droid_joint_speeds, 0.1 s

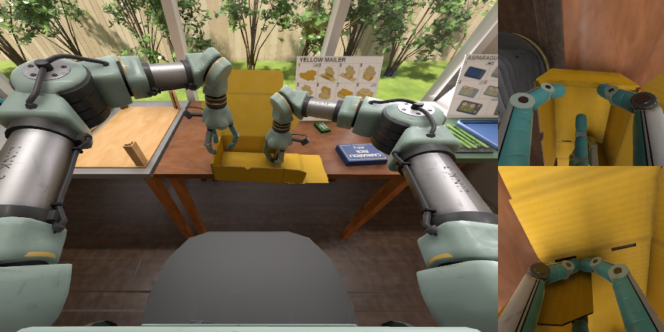R joints 94 20 -100 77 -115 99 72, 579 -105 761, 1 0 -100, -69 73 0, 2, tips 0 -8 144, 6 3 144, -10 4 145. L joints 106 19 -103 79 -110 108 54, 559 102 853, 0 6 -100, 86 51 3, 51, tips 0 34 147, 28 -16 147, -29 -17 147. Torso joints 187. Base. Head 0 46. Camera 106 0 1223, 69 0 -72, 0 -100 0

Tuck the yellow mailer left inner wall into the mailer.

[0.00, 0.00, 0.00, 0.01, 0.00, 0.00, 0.01, 0.86, 0.000, -0.021, 0.004, 0.000, 0.000, 0.000, -0.008, 0.011, -0.001, -0.05, -0.18, 0.06, -0.14, -0.01, 0.02, 0.36, 0.58, 0.000, 0.000, 0.000, 0.000, 0.000, 0.000, 0.000, 0.000, 0.000, 0.001, 0.000, 0.000, 0.00, 0.00, 0.00]
